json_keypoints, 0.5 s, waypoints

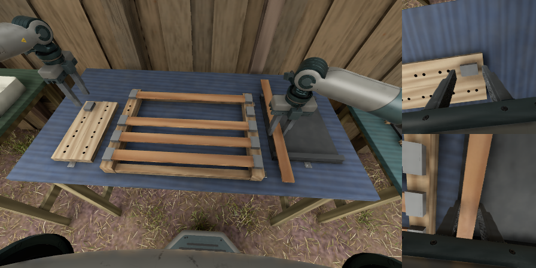R 554 -267 25, 0 0 -100, 0 -100 0, 37. L 652 523 74, 0 0 -100, 100 0 0, 58. Base. Head 3 54. Camera 129 5 577, 59 3 -81, 5 -100 0
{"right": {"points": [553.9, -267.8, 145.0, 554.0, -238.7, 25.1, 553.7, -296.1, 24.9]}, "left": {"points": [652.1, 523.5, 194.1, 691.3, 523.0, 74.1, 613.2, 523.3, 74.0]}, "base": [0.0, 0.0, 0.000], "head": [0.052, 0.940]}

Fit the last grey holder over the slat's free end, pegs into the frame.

{"right": {"points": [562.3, -247.4, 195.0, 561.9, -236.7, 75.0, 563.6, -257.1, 75.0]}, "left": {"points": [652.3, 523.1, 154.1, 691.3, 523.6, 34.0, 613.2, 522.8, 34.1]}, "base": [-0.1, 0.0, 0.000], "head": [0.043, 0.941]}
